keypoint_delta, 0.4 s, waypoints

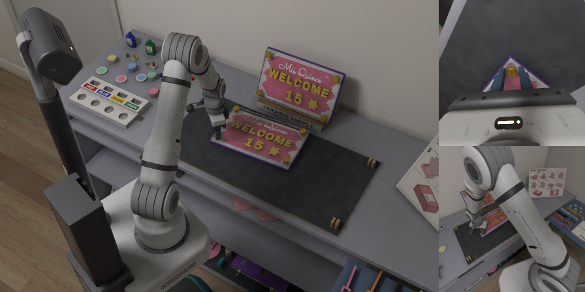R -75 1435 1352, 0 100 0, -25 0 97, 30. Base. Camera 1487, -3 74 67, 100 5 0

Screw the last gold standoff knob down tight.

R501500500532501531464501470 B500500500
